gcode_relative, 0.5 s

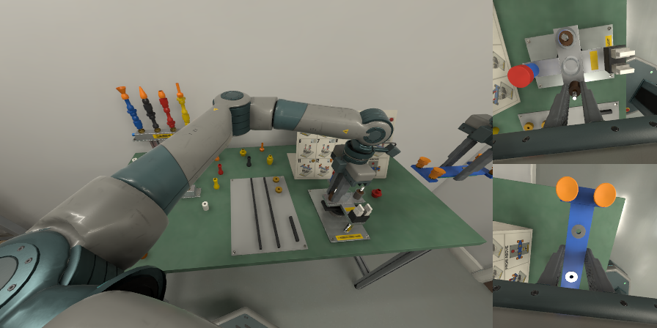R 767 -388 197, 0 0 -100, -86 -50 0, 37. L 582 -74 116, 0 0 -100, -86 -51 0, 21. Base. Head 26 42. Camera 133 34 581, 66 33 -67, 44 -90 0

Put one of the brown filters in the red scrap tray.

T1 G91 G1 X0.0 Y0.0 Z0.0 A0.0 B0.0 C0.0 S25.5
T2 G91 G1 X-0.8 Y4.4 Z69.1 A-0.1 B0.0 C-0.5 S15.1
